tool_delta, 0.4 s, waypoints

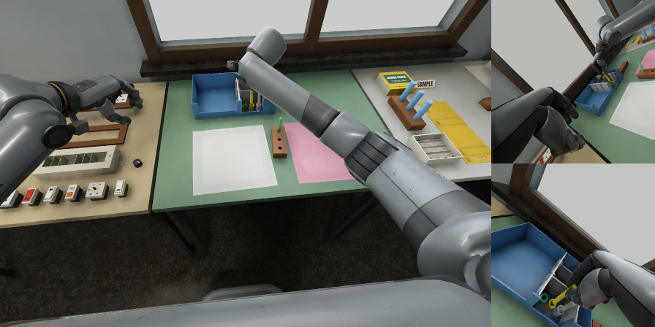R 21 466 640, -1 100 8, -12 -8 99, 0, tips 16 40 124, 24 58 125, 6 53 124, -14 43 56. L -284 381 417, 13 94 31, -36 33 -87, 30, tips 17 -23 124, 26 -70 125, 6 -70 124, -13 -41 67. Base. Camera 1363, 0 83 56, 100 0 0

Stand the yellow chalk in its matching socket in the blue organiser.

R498498520497502500500t503509497i499491497m500499499r500500500 L500500500500500500501t500500501i500500500m500500500r500500500
